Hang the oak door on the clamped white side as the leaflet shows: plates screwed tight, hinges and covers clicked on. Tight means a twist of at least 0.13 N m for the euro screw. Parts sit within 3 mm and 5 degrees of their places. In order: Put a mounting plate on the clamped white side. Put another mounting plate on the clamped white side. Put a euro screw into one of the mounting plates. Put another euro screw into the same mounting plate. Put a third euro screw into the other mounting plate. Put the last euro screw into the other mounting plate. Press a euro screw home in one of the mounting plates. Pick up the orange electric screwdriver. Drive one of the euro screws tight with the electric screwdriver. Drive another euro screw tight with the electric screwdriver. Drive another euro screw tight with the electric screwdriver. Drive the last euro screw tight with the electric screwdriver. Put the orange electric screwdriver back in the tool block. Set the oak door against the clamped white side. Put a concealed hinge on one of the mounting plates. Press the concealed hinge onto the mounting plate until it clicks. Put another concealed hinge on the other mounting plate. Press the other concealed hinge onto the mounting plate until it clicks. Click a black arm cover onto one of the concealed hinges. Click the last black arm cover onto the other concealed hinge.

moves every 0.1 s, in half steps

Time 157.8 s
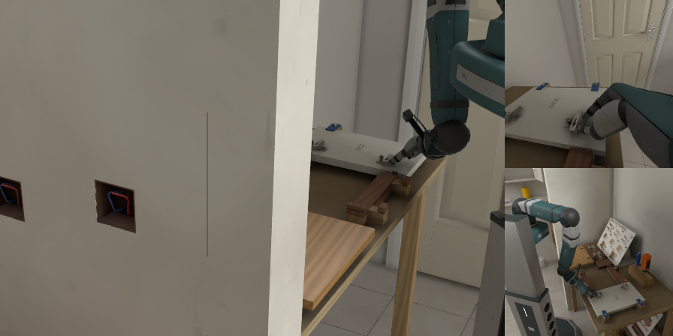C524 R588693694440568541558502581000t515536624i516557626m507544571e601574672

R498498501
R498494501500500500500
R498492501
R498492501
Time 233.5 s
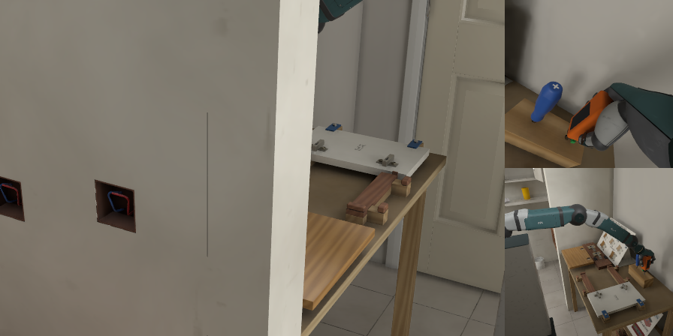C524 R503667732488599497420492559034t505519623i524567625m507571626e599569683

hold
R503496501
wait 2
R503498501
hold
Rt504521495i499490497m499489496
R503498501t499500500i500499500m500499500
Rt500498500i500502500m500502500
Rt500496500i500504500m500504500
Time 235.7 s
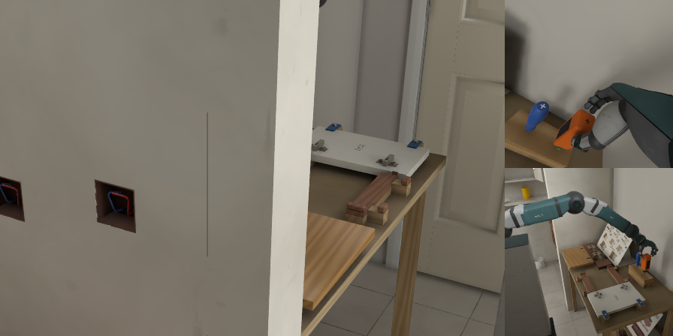C524 R504651733488599498420491559056t515511624i524582625m506582625e601552682

R565426456505486488500
R595462436509480482500
R611492422510474480500
R614504417512470477500
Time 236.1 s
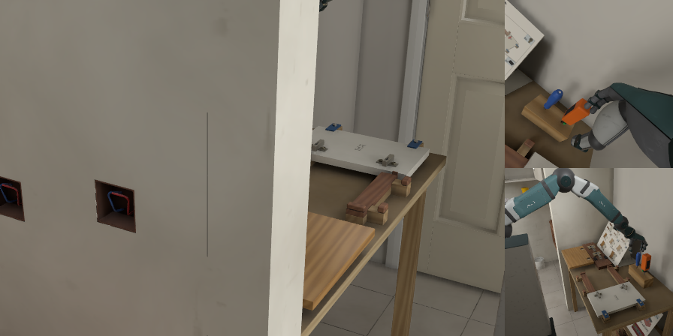C524 R523639721498600503412497547056t515511624i524582625m506582625e608529676

R601512408513462475500
R579520394514452472500
R553526386515444470500
R531530387516438472500
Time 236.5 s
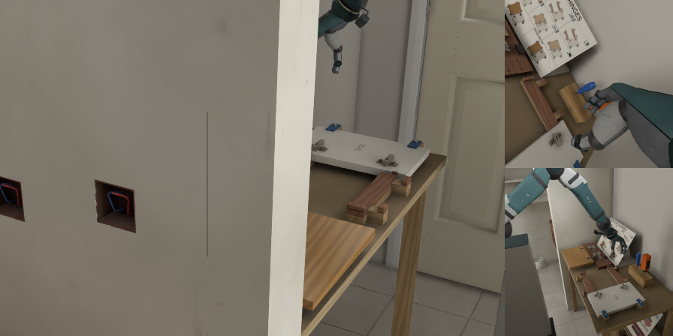C524 R540642703511598514403507521056t515511624i524582625m506582625e612518668

R520532388517436474500
R518532387515436476500
R518530389514436479500
R517530391514436479500
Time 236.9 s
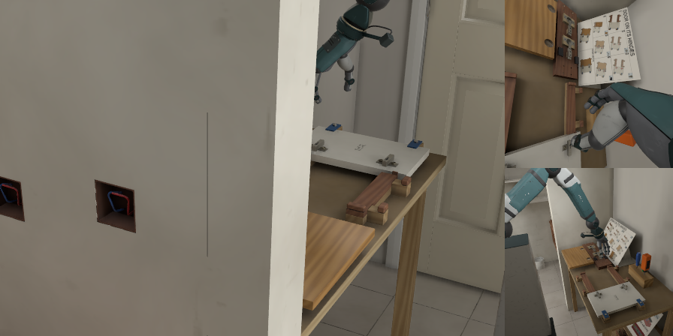C524 R546649679516592536408527472056t515511624i524582625m506582625e609517658

R518530393515434480500
R518530393513434483500
R518530395513436483500
R519528397513434483500
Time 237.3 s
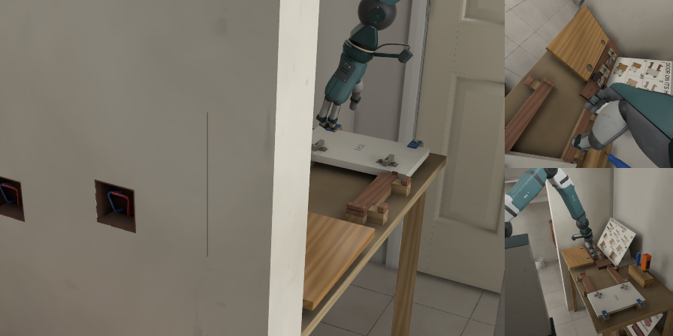C524 R550655658507585552435543437056t515511624i524582625m506582625e605519647

R520528399512434486500
R520528401512434486500
R523528402510434486500
R523526402511434488500
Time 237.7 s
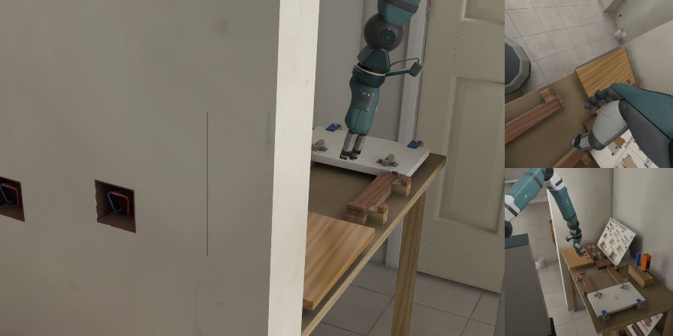C524 R554661638488580558477555420056t515511624i524582625m506582625e603523634

R521526403511434488500
R522526405511434488500
R522526407509434489500
R522526407509434489500
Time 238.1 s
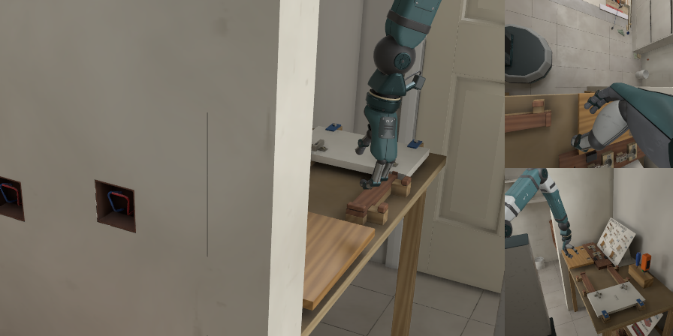C524 R557665620469578554516560422056t515511624i524582625m506582625e602527621

R522526407509434489500
R520526407509434489500
R519524416507438489500
R515520430506450492500
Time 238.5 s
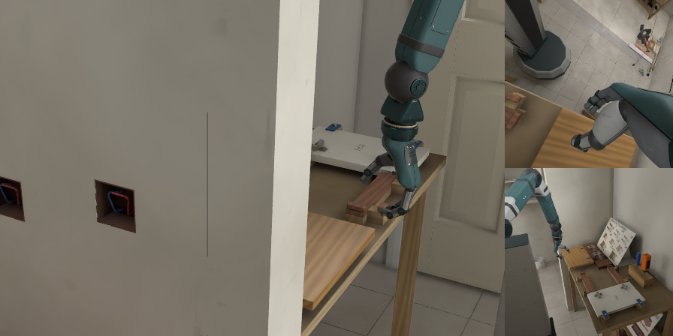C524 R562672598451579537559562447056t515511624i524582625m506582625e603533608

R512516448504462492500
R507510464503474495500
R504506480501484497500
hold
